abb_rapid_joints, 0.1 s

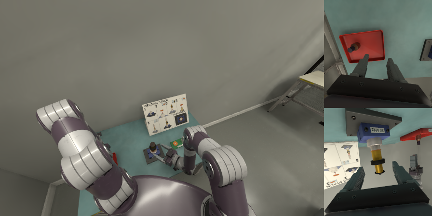R joints -25 46 60 90 -39 -89 -11, 343 98 136, 40 88 -25, -91 41 0, 80. L joints 55 16 42 109 -2 13 146, 230 431 159, 0 1 -100, 32 -95 -1, 52. Torso joints 787. Base. Camera 22 17 886, 70 13 -70, 19 -98 0
T_ROB_R: MoveAbsJ [-24.7,46.4,60.0,90.3,-39.4,-88.5,-11.0], vmax, fine, tool0;
T_ROB_R: g_MoveTo 79.8;
T_ROB_L: MoveAbsJ [54.7,15.5,42.1,108.8,-2.2,12.9,146.3], vmax, fine, tool0;
T_ROB_L: g_MoveTo 52.4;
Set_torso [786.9];
Set_base [0.0,0.0,0.0];

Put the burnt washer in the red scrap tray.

T_ROB_L: MoveAbsJ [45.7,11.2,42.4,113.9,-0.6,12.3,144.3], vmax, fine, tool0;
Set_base [0.1,0.2,0.0];
